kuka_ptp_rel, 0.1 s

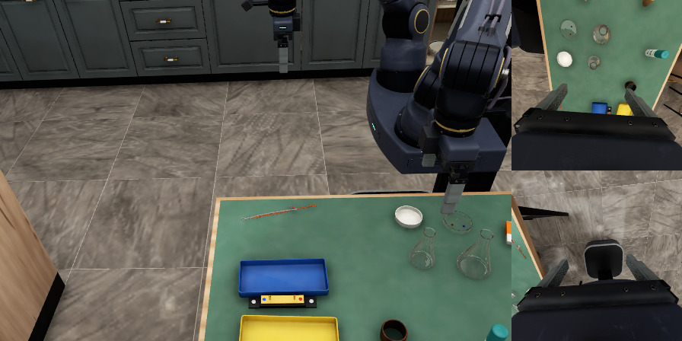R joints -37 38 4 74 -18 82 46, 442 51 223, 0 0 -100, 0 -100 0, 110. L joints 53 -5 -11 89 -10 78 -63, 182 568 236, 0 0 -100, 0 100 0, 110. Torso joints 448. Camera 459 1159 790, 5 -75 -66, -100 -2 -5

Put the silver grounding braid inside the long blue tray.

R: PTP_REL {A1 -0.04, A2 0.06, A3 0.01, A4 -0.13, A5 0.03, A6 0.14, A7 0.01}
L: PTP_REL {A1 0.00, A2 0.06, A3 0.00, A4 -0.08, A5 -0.02, A6 0.08, A7 -0.01}
L: GRIP(104.0)
